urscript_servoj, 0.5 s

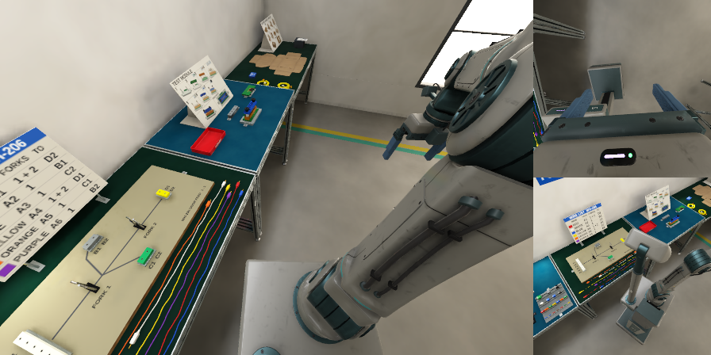R joints 47 6 13 104 -1 70 -34, 403 -244 1215, 0 0 -100, 0 -100 0, 110. Torso joints 599. Base. Camera -1 152 1605, 62 2 -78, 3 -100 0
servoj([0.8200, 0.1130, 0.2216, 1.8118, -0.0261, 1.2195, -0.5906])
rq_move(0)
set_torso([0.599])
set_base([0.000, 0.000, 0.0000])

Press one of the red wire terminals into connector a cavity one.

servoj([0.8181, 0.1119, 0.2226, 1.8125, -0.0265, 1.2200, -0.5876])
set_base([0.027, 0.003, 0.2592])
